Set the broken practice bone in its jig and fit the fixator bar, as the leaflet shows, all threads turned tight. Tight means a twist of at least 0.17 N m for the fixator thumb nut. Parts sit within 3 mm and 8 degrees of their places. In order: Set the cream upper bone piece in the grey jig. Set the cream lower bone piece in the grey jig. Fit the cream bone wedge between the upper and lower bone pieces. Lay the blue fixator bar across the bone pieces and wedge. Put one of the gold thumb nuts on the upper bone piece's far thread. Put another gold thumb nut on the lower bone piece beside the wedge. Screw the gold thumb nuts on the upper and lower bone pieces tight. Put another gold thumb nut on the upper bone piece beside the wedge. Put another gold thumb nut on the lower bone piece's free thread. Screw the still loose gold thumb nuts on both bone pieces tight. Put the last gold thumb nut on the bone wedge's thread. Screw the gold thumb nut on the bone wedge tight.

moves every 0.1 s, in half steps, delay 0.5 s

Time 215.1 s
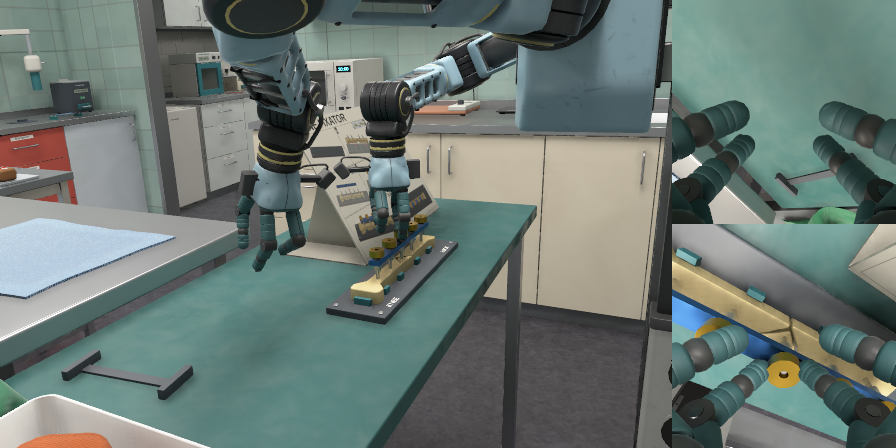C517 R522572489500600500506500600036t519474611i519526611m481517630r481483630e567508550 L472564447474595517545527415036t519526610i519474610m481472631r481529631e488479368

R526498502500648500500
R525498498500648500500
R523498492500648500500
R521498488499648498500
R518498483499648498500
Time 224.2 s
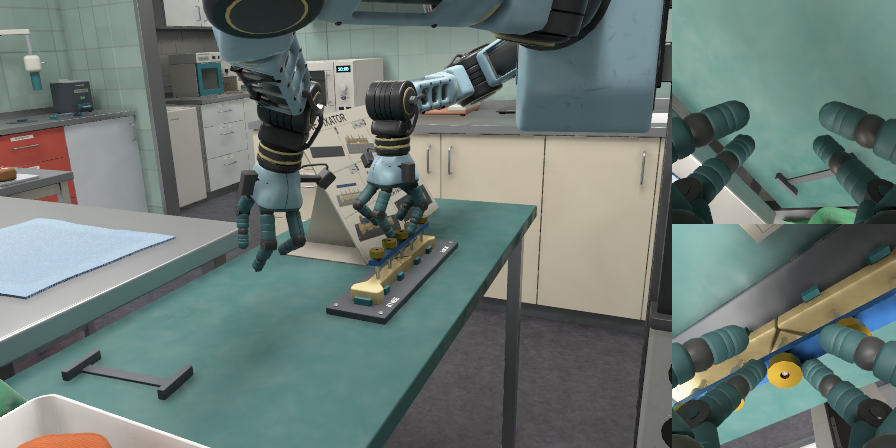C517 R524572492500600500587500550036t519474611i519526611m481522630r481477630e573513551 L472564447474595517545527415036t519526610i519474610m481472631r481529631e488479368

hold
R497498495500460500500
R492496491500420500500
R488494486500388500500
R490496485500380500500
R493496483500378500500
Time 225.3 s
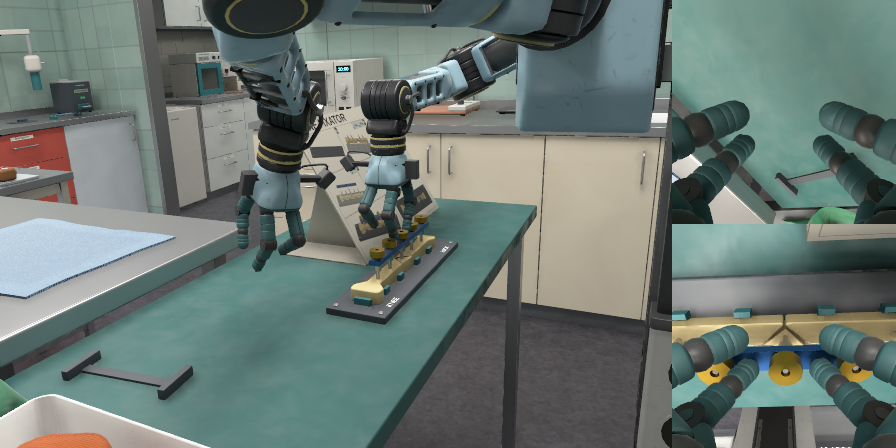C517 R522572490500600500543500590036t519474611i519526611m481526631r481474631e569510551 L472564447474595517545527415036t519526610i519474610m481472631r481529631e488479368

hold
hold
hold
hold
Rm500490501r500509501
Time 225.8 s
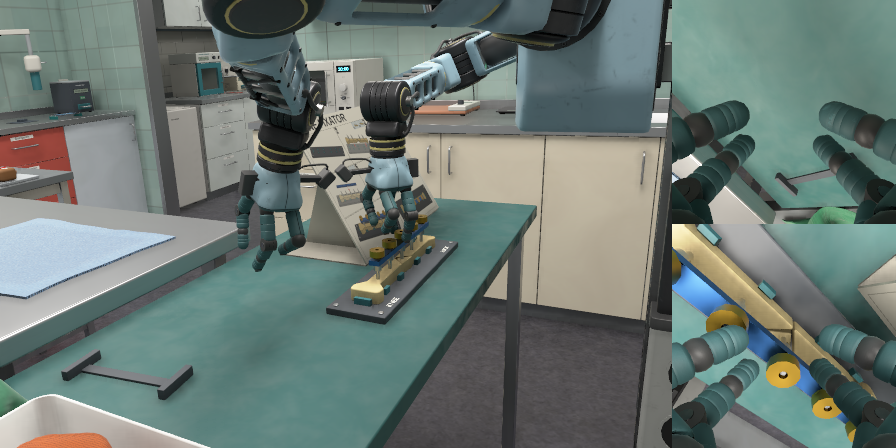C517 R521572487500600500467500594036t519474611i519526611m481526631r481474631e565506549 L472564447474595517545527415036t519526610i519474610m481472631r481529631e488479368

Rm500481494r500519494
Rm500481494r500519494
Rm500482493r500518493
Rm500482493r500518493
hold
hold
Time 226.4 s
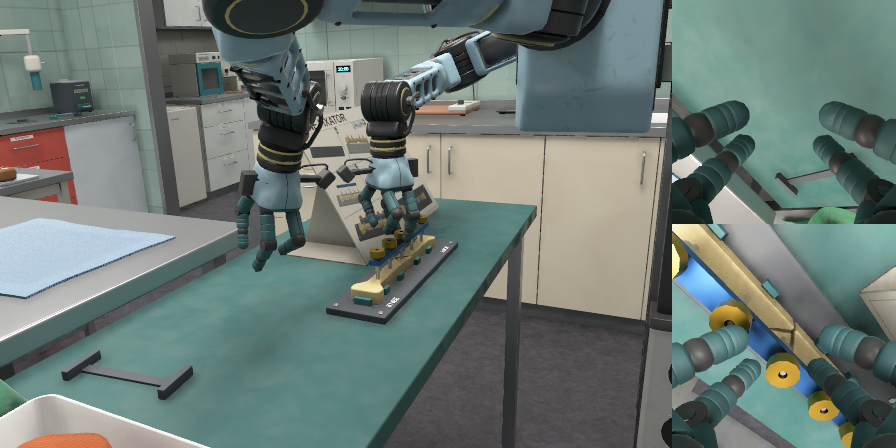C517 R522572487500600500463500593036t519474611i519526611m481522632r481478631e565506549 L472564447474595517545527415036t519526610i519474610m481472631r481529631e488479368

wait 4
R504498502
hold
hold
R504498509500548500500
R502498518500594500500
R504498524500632500500
R507498524500644500500
R512498521500648500500
R515498519502648499500
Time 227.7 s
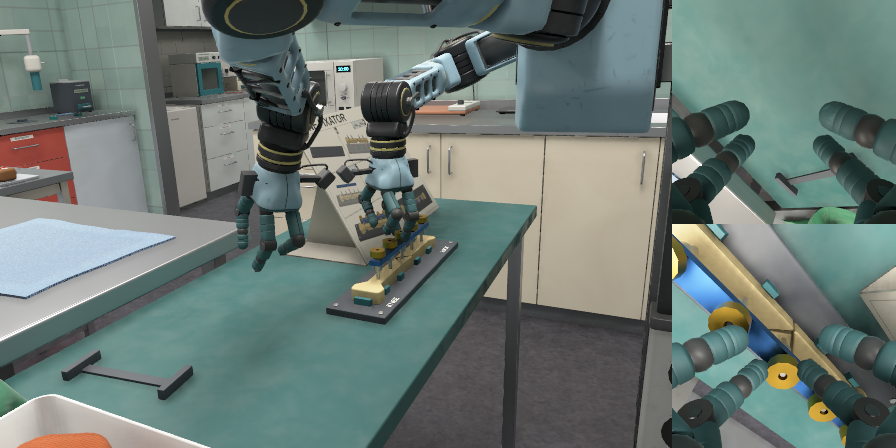C517 R522572487500600500464500593036t519474611i519526611m481516630r481482630e565506549 L472564447474595517545527415036t519526610i519474610m481472631r481529631e488479368

R519498514502648499500
R521498510502642499500
R515498504500602500500
R509498499500556500500
hold
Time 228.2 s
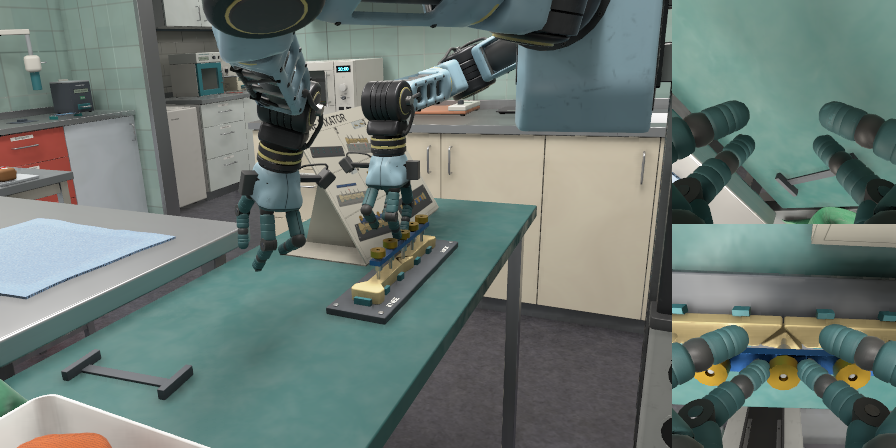C517 R522572491500600499553500585036t519474611i519526611m481516630r481483630e569510551 L472564447474595517545527415036t519526610i519474610m481472631r481529631e488479368

hold
hold
hold
Rm500512500r500489500
Rm500511499r500491499
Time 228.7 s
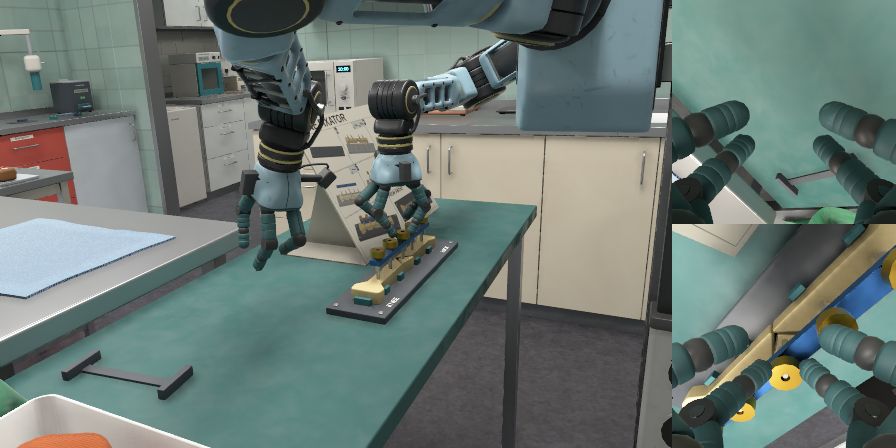C517 R525572494500600500597500525036t519474611i519526611m481518631r481484630e574515552 L472564447474595517545527415036t519526610i519474610m481472631r481529631e488479368

Rr500492498
Rm500506500r500491500
Rm500500501r500496501
Rm500498501r500499502
Rm500497501
hold
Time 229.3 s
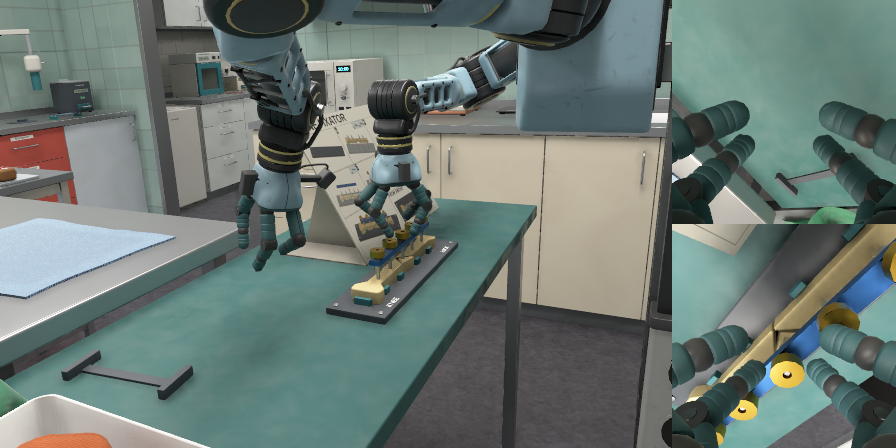C517 R525572493500600500597500524036t519474611i519526611m481526630r481478629e574515552 L472564447474595517545527415036t519526610i519474610m481472631r481529631e488479368

Rr500501501
hold
hold
hold
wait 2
R502500499
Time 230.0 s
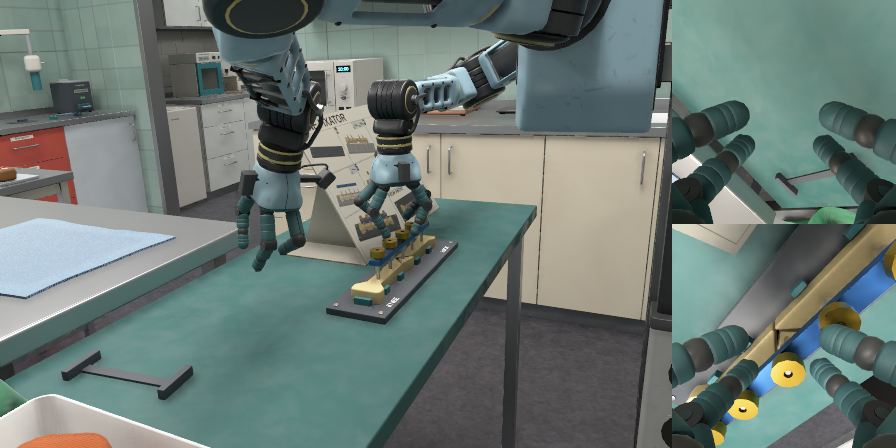C517 R525572493500600500597500524036t519474611i519526611m481526631r481474631e574515552 L472564447474595517545527415036t519526610i519474610m481472631r481529631e488479368

hold
hold
R500498500501488502500
R499496498501474502500
R496496498500464500500
R496498498500460500500
R496500498500458500500
R498502497500460500500
R499502498500472500500
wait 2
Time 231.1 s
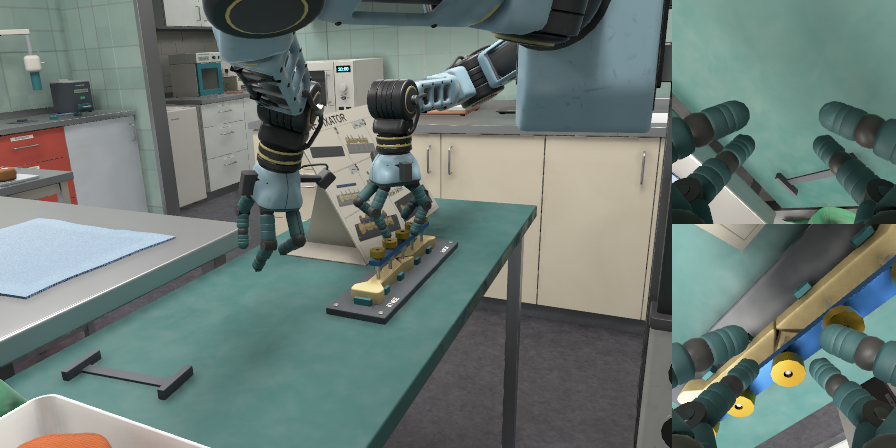C517 R525572493500600500594500535036t519474611i519526611m481526631r481474631e573514551 L472564447474595517545527415036t519526610i519474610m481472631r481529631e488479368

hold
hold
Rm500490501r500510501
Rm500481494r500519494
Rm500481494r500519494
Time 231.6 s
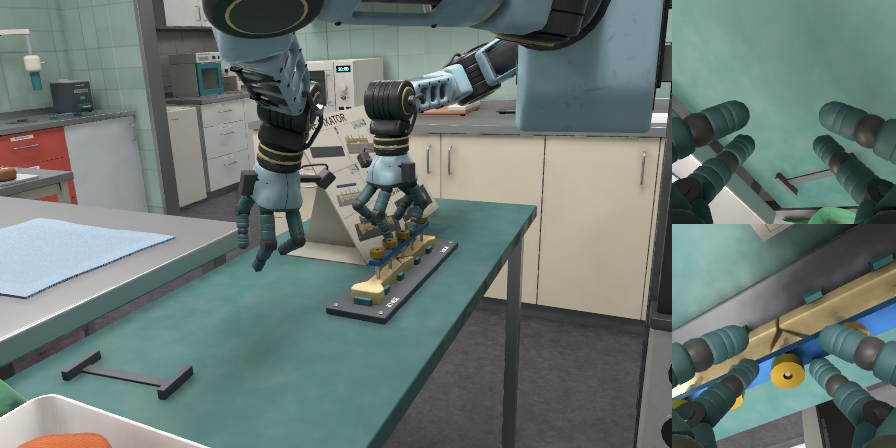C517 R523572492500600500583500556036t519474611i519526611m481526631r481474631e572513551 L472564447474595517545527415036t519526610i519474610m481472631r481529631e488479368

Rm500482493r500518493
Rm500482493r500518492
hold
hold
hold
hold
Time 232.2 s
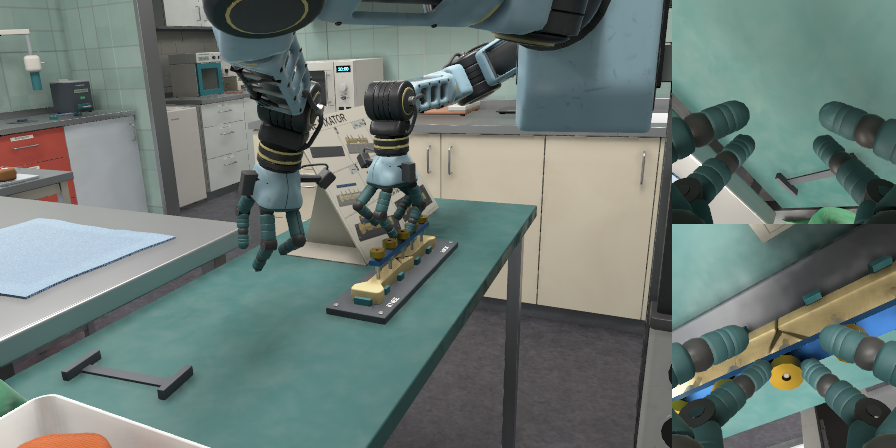C517 R524573493500600500583500556036t519474611i519526611m481519631r481484630e572513551 L472564447474595517545527415036t519526610i519474610m481472631r481529631e488479368

R507498500498538501500
R514498503498572501500
R514498503498570501500
R509498499500544500500
hold
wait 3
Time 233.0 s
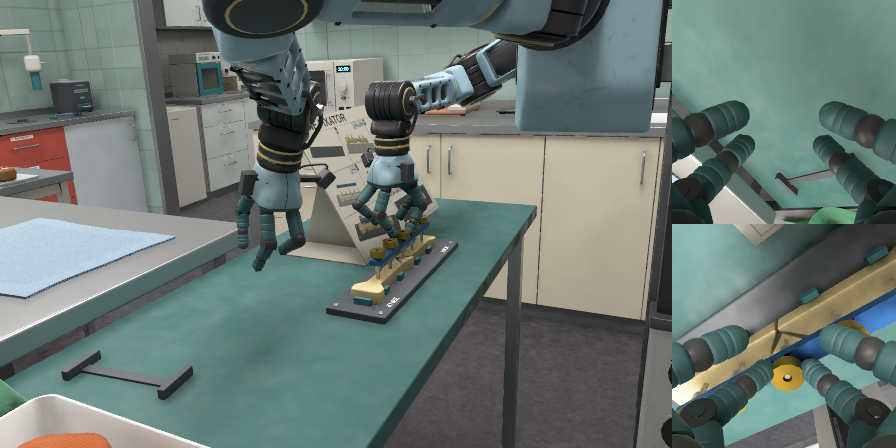C517 R524573493500600500591500542036t519474611i519526611m481519631r481486629e573514552 L472564447474595517545527415036t519526610i519474610m481472631r481529631e488479368

Rm500509500r500490500
Rm500512499r500491498
Rr500493498
Rm500507500r500489500
R503500501m500499500r500494502
Rm500496501r500496503
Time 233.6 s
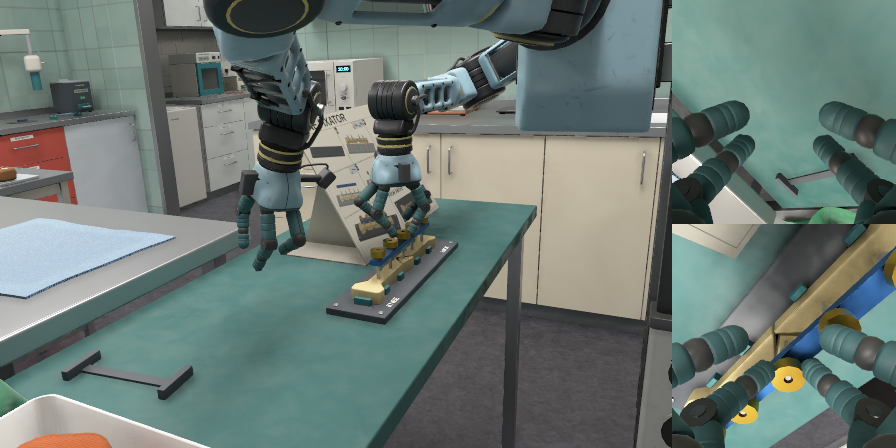C517 R525572494500600500597500525036t519474611i519526611m481520631r481486629e574515552 L472564447474595517545527415036t519526610i519474610m481472631r481529631e488479368

hold
Rr500501502
Rm500498500
hold
hold
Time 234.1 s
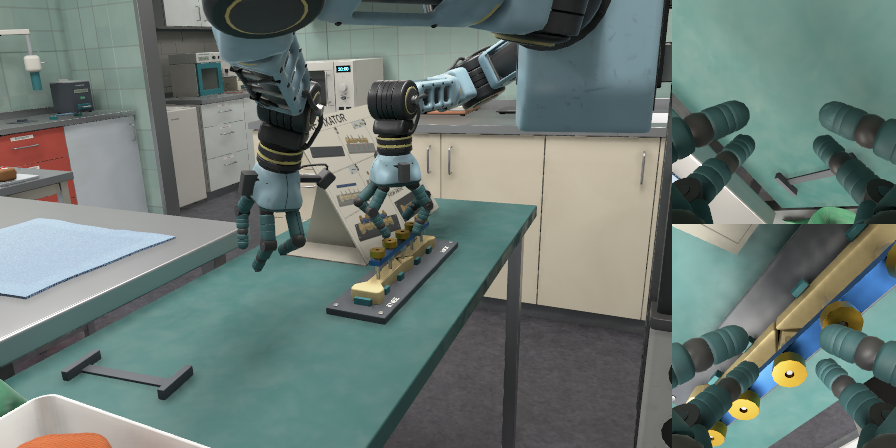C517 R525572493500600500597500524036t519474611i519526611m481530631r481474629e574515551 L472564447474595517545527415036t519526610i519474610m481472631r481529631e488479368

R500498500500490500500
R499496498500482500500
R499496498500474500500
R499496498500472500500
R499500498500470500500
R499502498500472500500
R499502498500480500500
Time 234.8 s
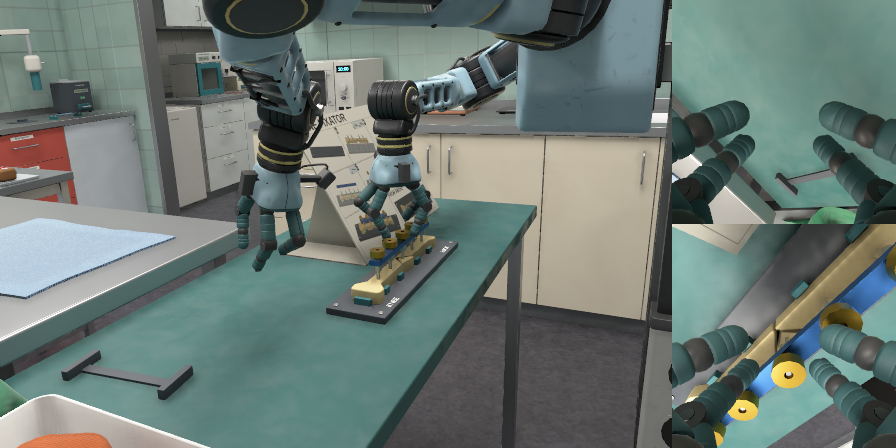C517 R525572493500600500596500527036t519474611i519526611m481526631r481474631e574515551 L472564447474595517545527415036t519526610i519474610m481472631r481529631e488479368

hold
hold
hold
Rm500493500r500507500
Rm500485497r500516497
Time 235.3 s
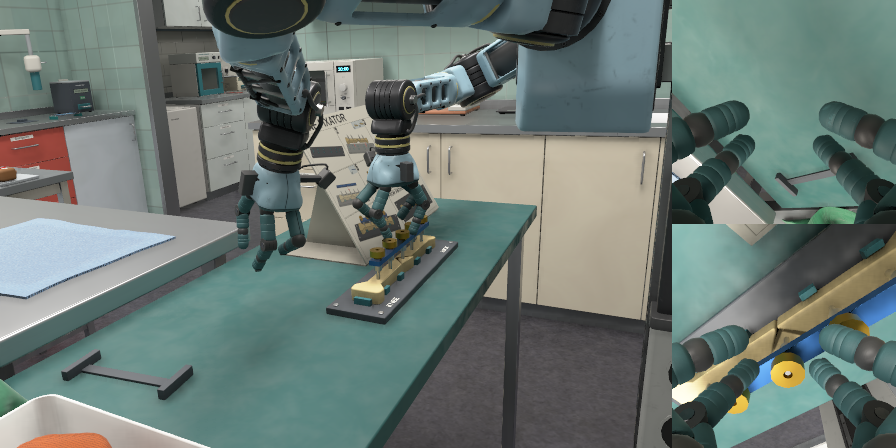C517 R524572493500600500589500545036t519474611i519526611m481526631r481474631e573514551 L472564447474595517545527415036t519526610i519474610m481472631r481529631e488479368

Rm500481494r500519494
Rm500482493r500518493
Rm500482493r500518492
Rm500482493
hold
hold
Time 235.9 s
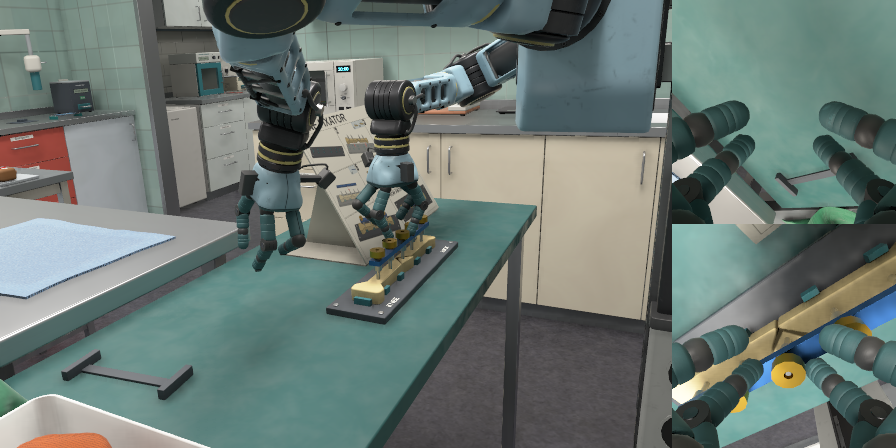C517 R524572493500600500588500548036t519474611i519526611m481521631r481480631e572514551 L472564447474595517545527415036t519526610i519474610m481472631r481529631e488479368

hold
R507498500498528501500
R511498502498552501500
R511498502500552500500
R506498498500532500500
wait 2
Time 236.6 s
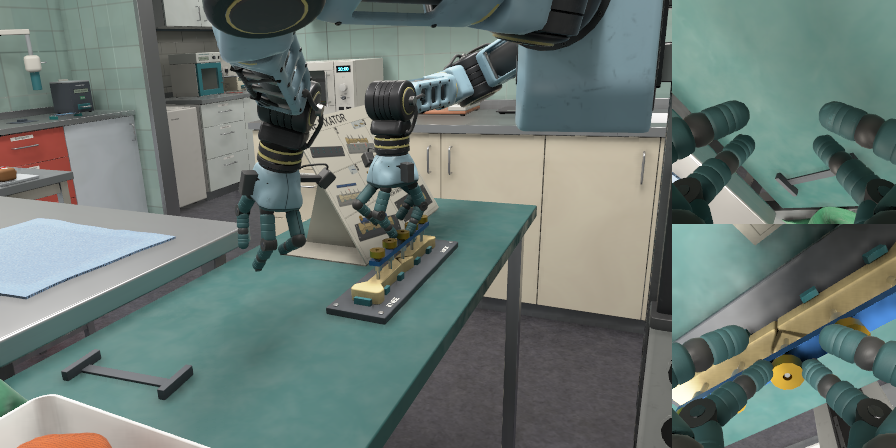C517 R524572493500600500588500547036t519474611i519526611m481519630r481485630e572514551 L472564447474595517545527415036t519526610i519474610m481472631r481529631e488479368

hold
R508498497500540500500
R513498498500572500500
R513498498500572500500
hold
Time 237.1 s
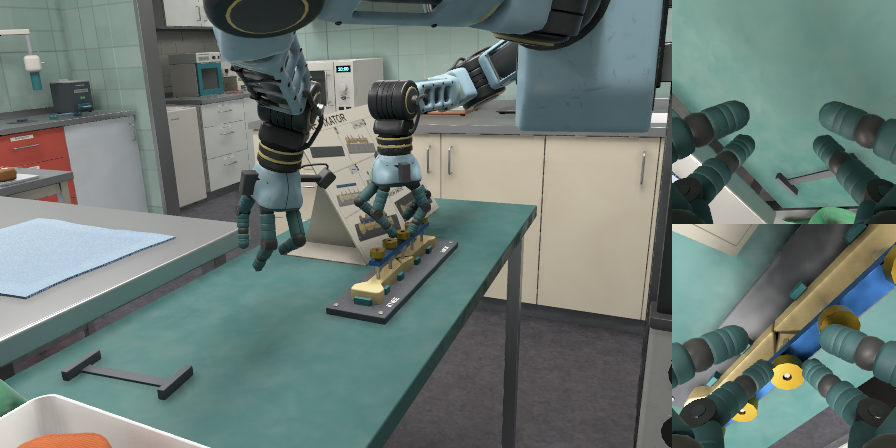C517 R525572493500600500597500525036t519474611i519526611m481520630r481485629e574515552 L472564447474595517545527415036t519526610i519474610m481472631r481529631e488479368

hold
hold
hold
R508500497500540500500
R512500497500574500500
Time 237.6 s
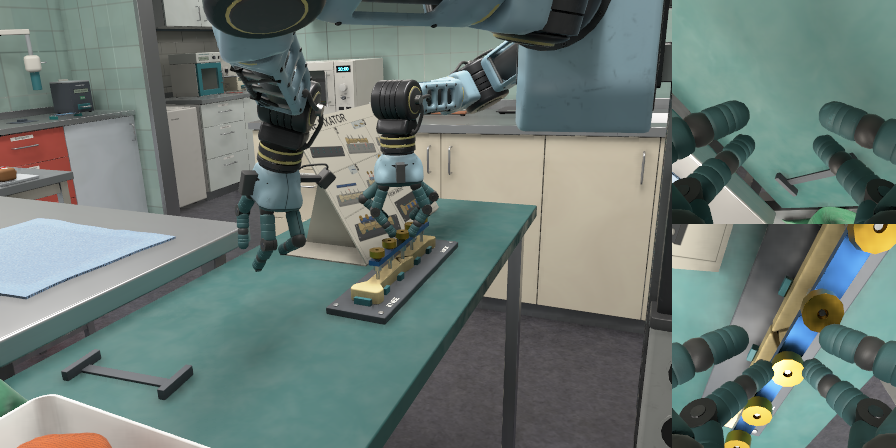C517 R527572493500600500600500493036t519474611i519526611m481519630r481485629e576517551 L472564447474595517545527415036t519526610i519474610m481472631r481529631e488479368

R512500497500572500500
hold
R504500499
R503498501501506502500
hold
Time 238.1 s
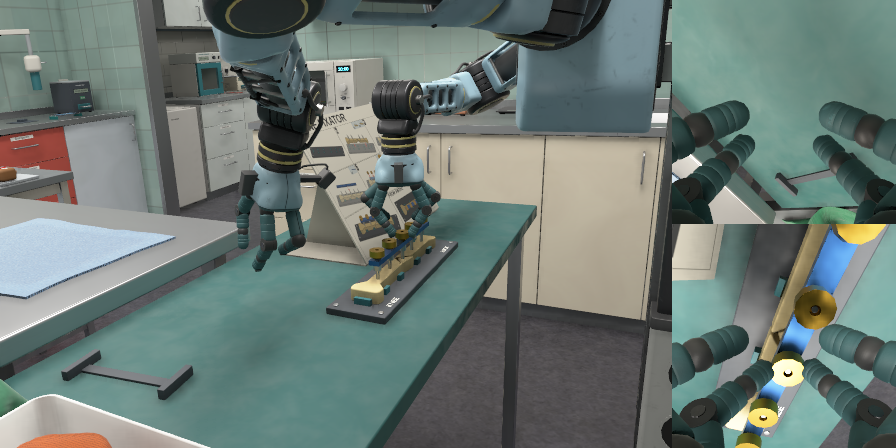C517 R527572493500600500598500481036t519474611i519526611m481520630r481485629e576518551 L472564447474595517545527415036t519526610i519474610m481472631r481529631e488479368

hold
hold
R502500499m500511500r500489500
Rm500512500r500490499
Rm500512499r500491498
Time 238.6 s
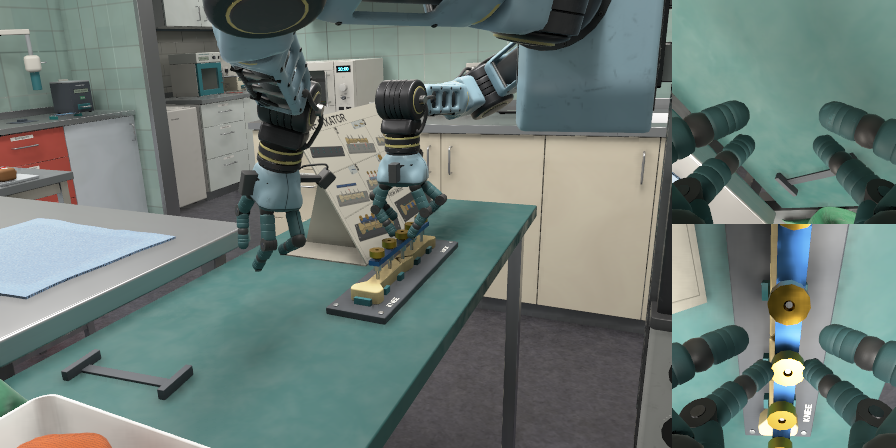C517 R528572493500600500590500457036t519474611i519526611m481520631r481485630e578520551 L472564447474595517545527415036t519526610i519474610m481472631r481529631e488479368

Rm500508500r500488500
Rm500501500r500493501
Rm500497501r500496502
Rr500500502
hold
hold
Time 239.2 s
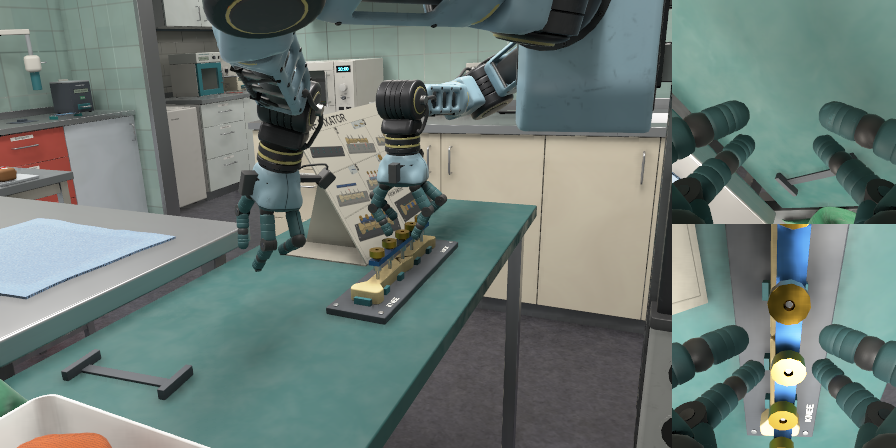C517 R528572493500600500590500456036t519474611i519526611m481529630r481477629e578520551 L472564447474595517545527415036t519526610i519474610m481472631r481529631e488479368

R503468522501500502500
R506436544503500505500
R506400570506500508500
R510384583507500510500
R508374591507500510500e539426551
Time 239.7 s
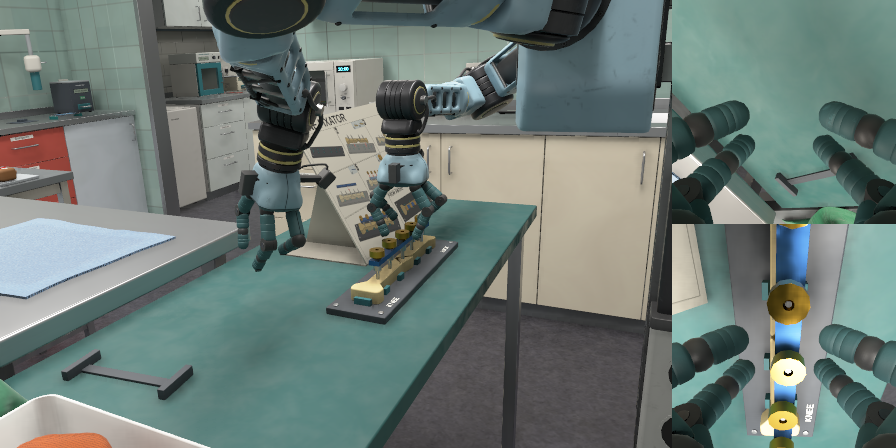C517 R528572493500600500590500456036t519474611i519526611m481529631r481471631e578520551 L472564447474595517545527415036t519526610i519474610m481472631r481529631e488479368

R509370593508500509500
R507372596508500509500
R509380603509500511500e556424537
R511408620511500512500e582424536
R512440636513500515500
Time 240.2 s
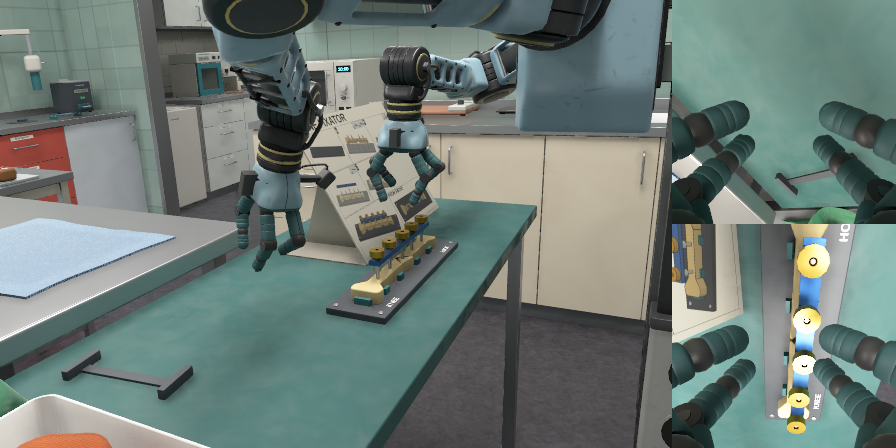C517 R529557504495600503589506456036t519474611i519526611m481529631r481472631e582513557 L472564447474595517545527415036t519526610i519474610m481472631r481529631e488479368

R514482647513500515500
R513510648514500517500
R511526635513500515500
R510528616513500513500
R507522575
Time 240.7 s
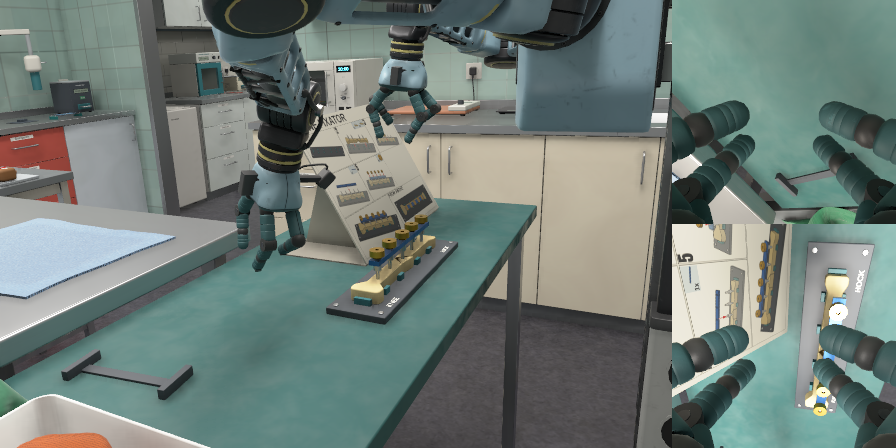C517 R530533526487599509589516456036t519474611i519526611m481529631r481472631e594498566 L472564447474595517545527415036t519526610i519474610m481472631r481529631e488479368

R504512538506500506500
R502504511
hold
hold
hold
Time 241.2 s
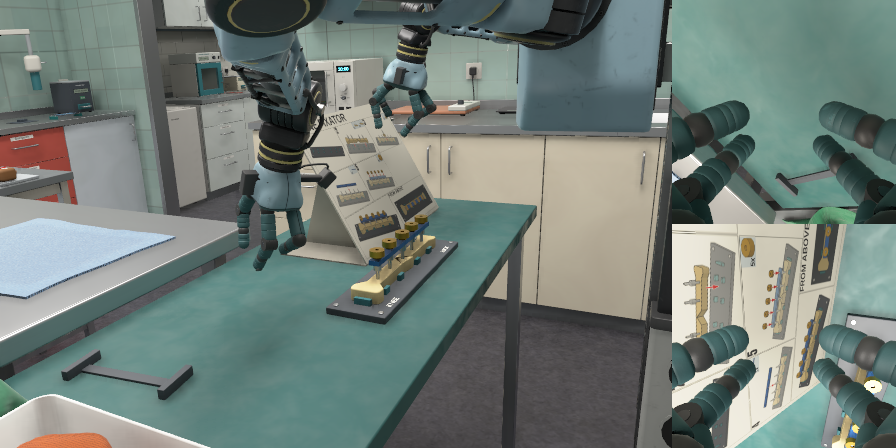C517 R532535554477596517586528458036t519474611i519526611m481529631r481472631e616491568 L472564447474595517545527415036t519526610i519474610m481472631r481529631e488479368

hold
hold
R499500496
hold
hold
hold
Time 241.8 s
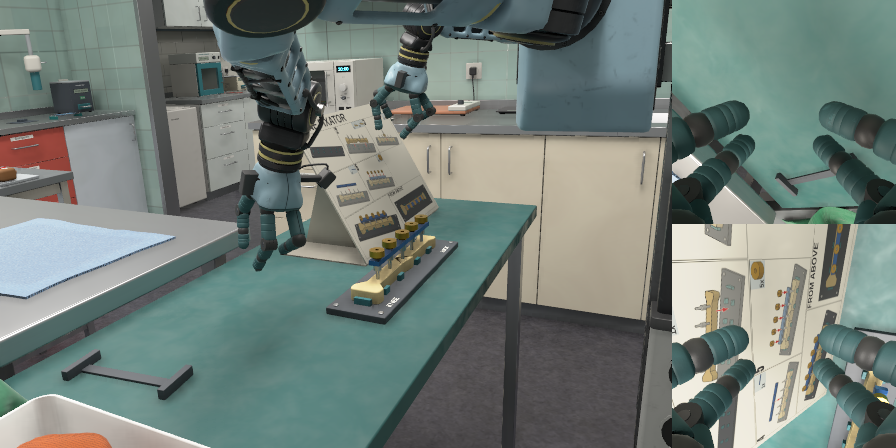C517 R532536557475595518586531459036t519474611i519526611m481529631r481472631e619491567 L472564447474595517545527415036t519526610i519474610m481472631r481529631e488479368

hold
R500512464497506495500
R500528428494512492500
R497546389489518488500
R496554368488522486500
R496558358486524486500
R497560352486526486500
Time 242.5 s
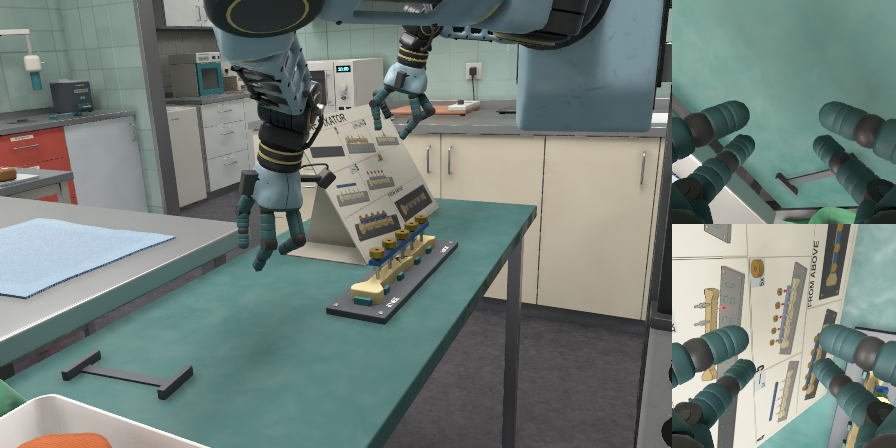C517 R532536556475595518586531459036t519474611i519526611m481529631r481472631e619491568 L472564447474595517545527415036t519526610i519474610m481472631r481529631e488479368

R499562351484526487500
R499562351484526487500
R498560354484524487500
R499558359483524490500
R499552373484522491500
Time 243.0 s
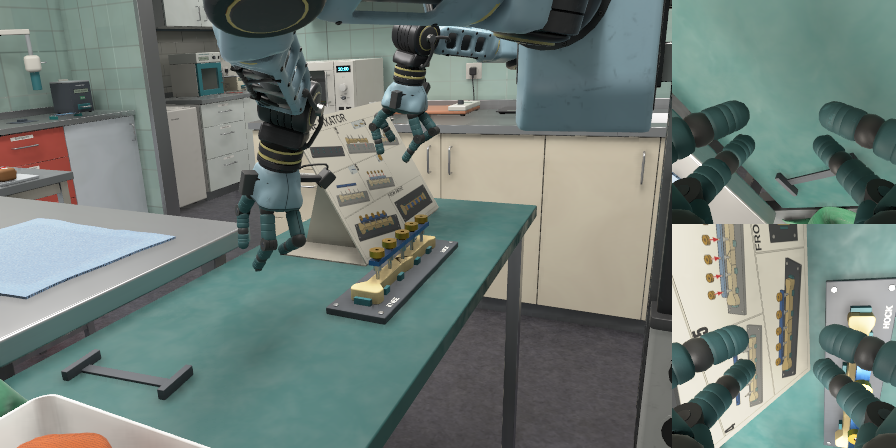C517 R531546533486598514581520445036t519474611i519526611m481529631r481472631e605499567 L472564447474595517545527415036t519526610i519474610m481472631r481529631e488479368

R500544392486518493500
R501528430489512495500
R503514464
R502504489
hold
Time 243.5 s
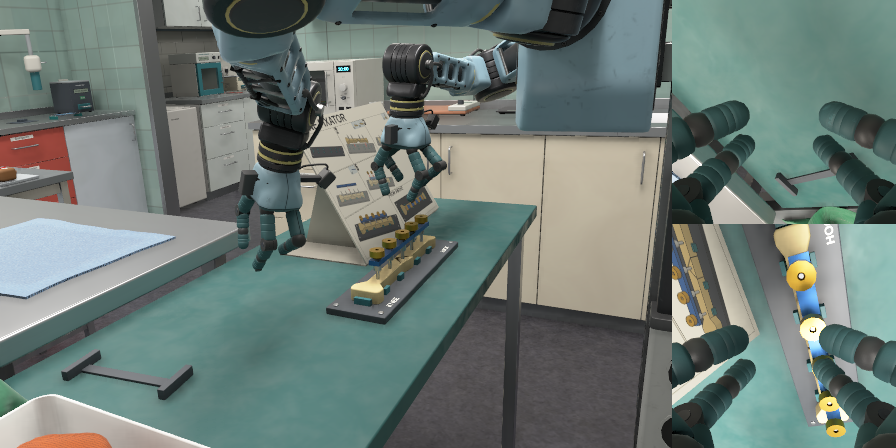C517 R530559503497600505571506430036t519474611i519526611m481529631r481472631e584513558 L472564447474595517545527415036t519526610i519474610m481472631r481529631e488479368

R503500501
hold
hold
hold
R502500503
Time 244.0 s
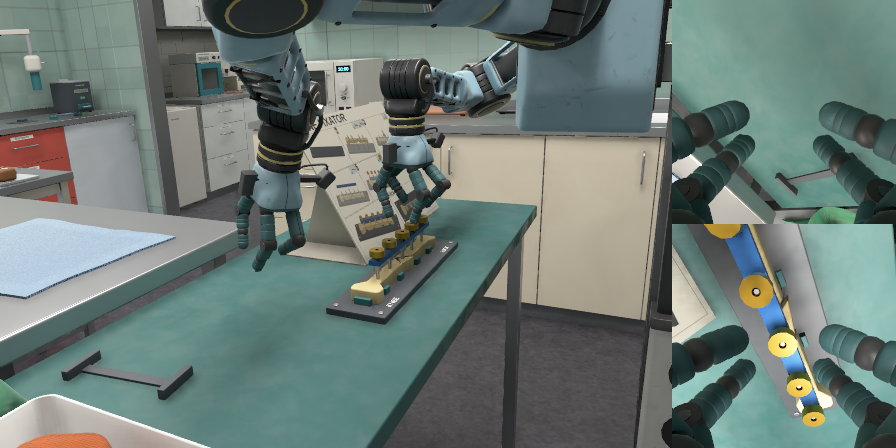C517 R530564491500600500566500425036t519474611i519526611m481529631r481472631e577519550 L472564447474595517545527415036t519526610i519474610m481472631r481529631e488479368

hold
hold
R503498501
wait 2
R503510501
R504520502
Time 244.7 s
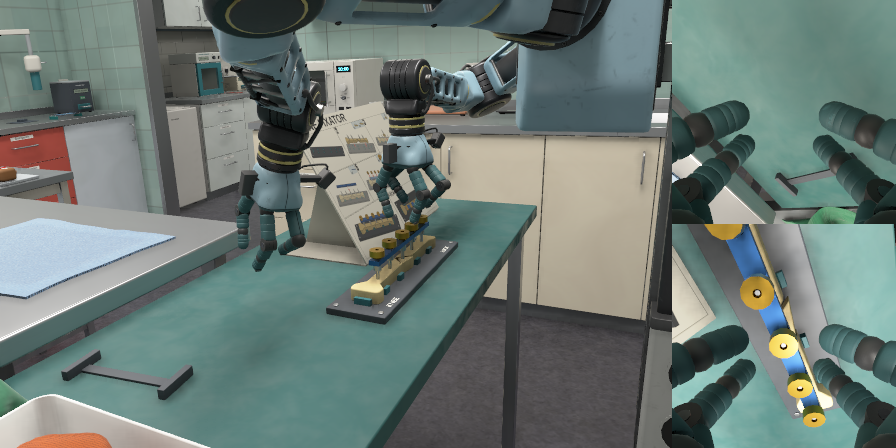C517 R530564491500600500566500425036t519474611i519526611m481529631r481472631e577519551 L472564447474595517545527415036t519526610i519474610m481472631r481529631e488479368

R506526501
R506524501501500502500
R504520499
R503518501
R502516499
R503514501
R503512501
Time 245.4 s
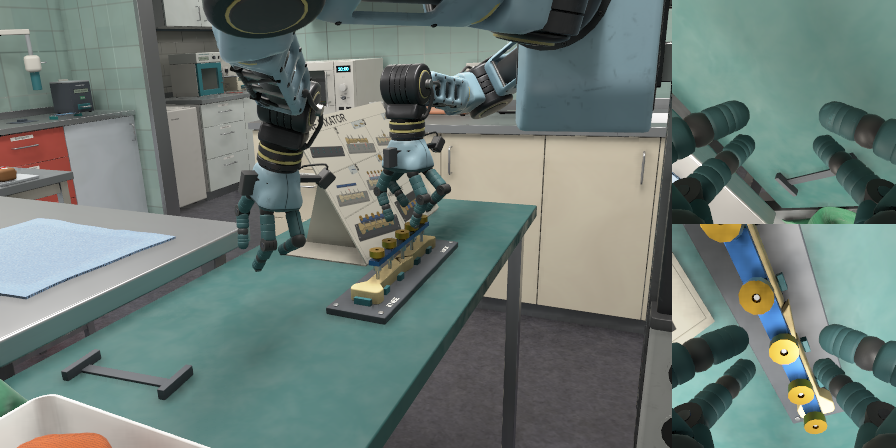C517 R530567491500600500566500425036t519474611i519526611m481529631r481472631e578520551 L472564447474595517545527415036t519526610i519474610m481472631r481529631e488479368

R503510501
hold
hold
hold
Rm500493500r500509500
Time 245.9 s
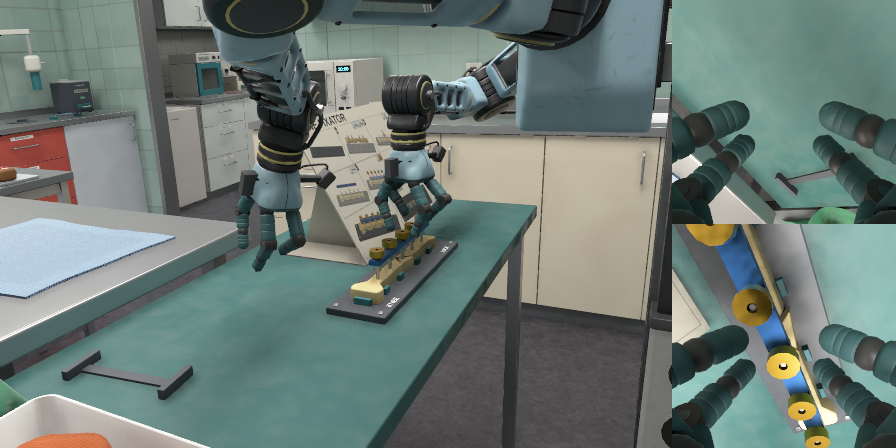C517 R530571491500600500566500425036t519474611i519526611m481529631r481472631e579521550 L472564447474595517545527415036t519526610i519474610m481472631r481529631e488479368

Rm500487500r500514499
Rm500481495r500519495
Rm500482494r500518494
R503500501m500482493r500518493
Rm500482493r500518493
hold
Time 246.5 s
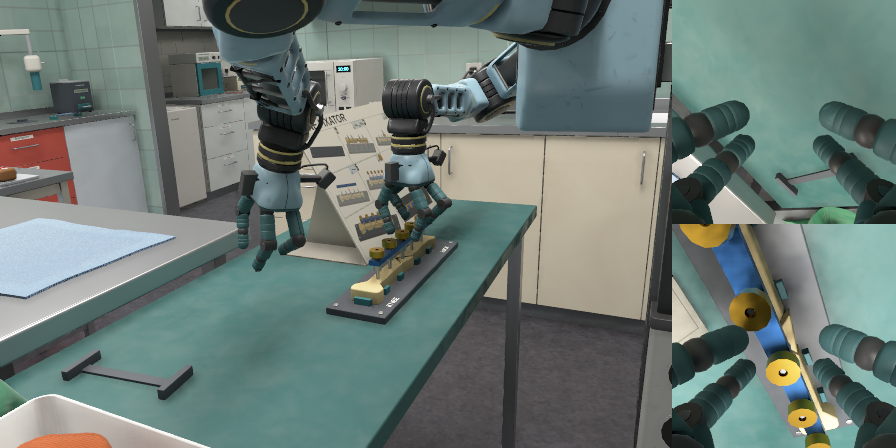C517 R531572491500600500566500425036t519474611i519526611m481527631r481473631e579521550 L472564447474595517545527415036t519526610i519474610m481472631r481529631e488479368

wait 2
R498498504500460500500
R493498507500428500500
R493498507500430500500
R498500504500458500500
R500500500
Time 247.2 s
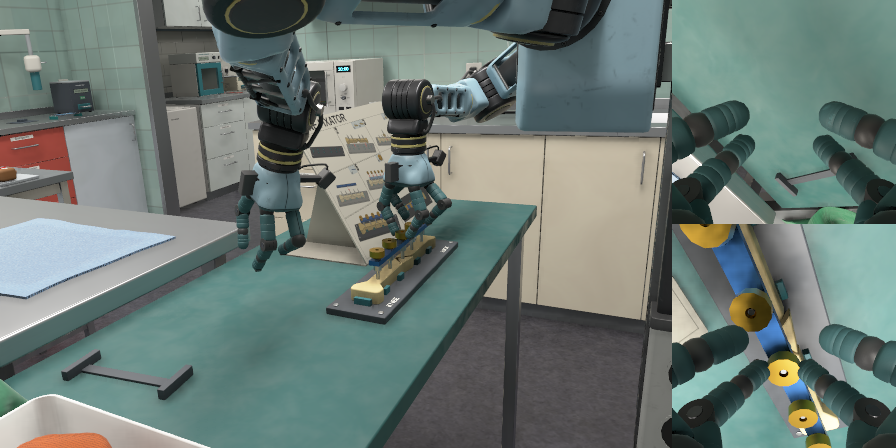C517 R531572491500600500566500425036t519474611i519526611m481517630r481483630e579521550 L472564447474595517545527415036t519526610i519474610m481472631r481529631e488479368

hold
hold
R497498502500460500500
R491498504500428500500
R491498504500428500500
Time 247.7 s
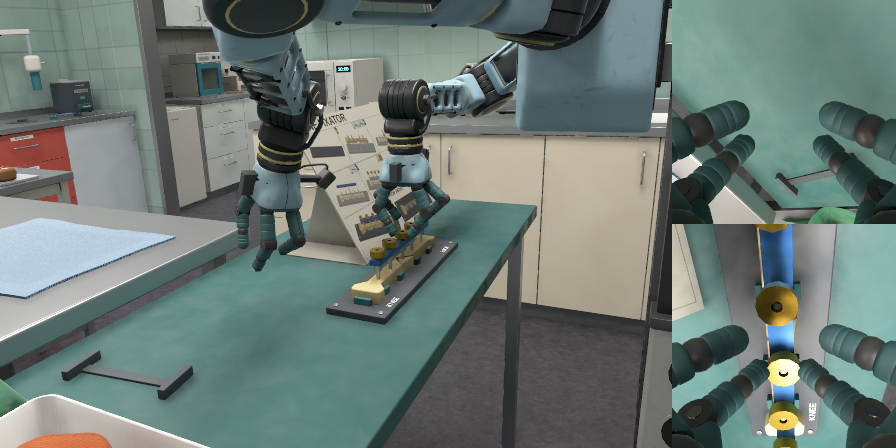C517 R529572492500600500587500451036t519474611i519526611m481517630r481482630e578519551 L472564447474595517545527415036t519526610i519474610m481472631r481529631e488479368

hold
hold
hold
hold
R497500499500460500500
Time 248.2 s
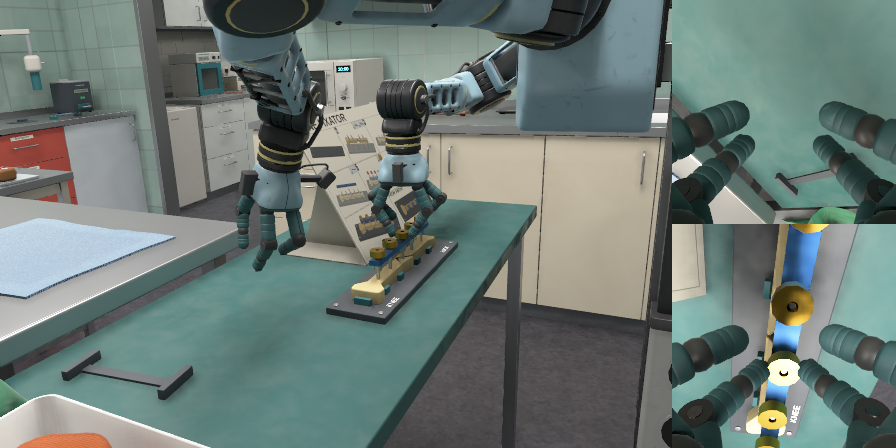C517 R528572493500600500596500473036t519474611i519526611m481517630r481483630e577518552 L472564447474595517545527415036t519526610i519474610m481472631r481529631e488479368

R490500499500428500500
R490500499500430500500
R494498499500458500500
hold
hold
